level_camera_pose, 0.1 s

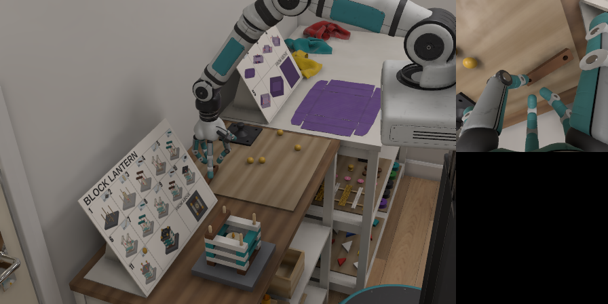R -101 1015 1562, 0 100 0, -95 0 32, 30, tips 0 -23 147, 112 -37 129, 13 18 146, -13 19 146, -113 -36 129. Base. Camera 1074, -3 54 84, 100 5 0
R475754641500600500405500532030t500500500i500500500m500500500r500500500l500500500 B500500500

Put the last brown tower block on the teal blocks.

R475759640500600500405500532024t500505500m498497500r502497500
